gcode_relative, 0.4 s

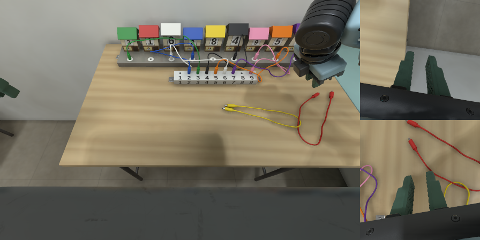R 535 -390 118, 10 -58 -81, -98 -19 1, 20. L 435 391 183, 8 -1 -100, 8 100 0, 20. Base. Head 0 60. Camera 213 0 444, 50 0 -87, 0 -100 0

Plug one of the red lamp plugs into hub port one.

T1 G91 G1 X-5.8 Y-42.9 Z-19.3 A-9.8 B-2.2 C12.8 S19.8
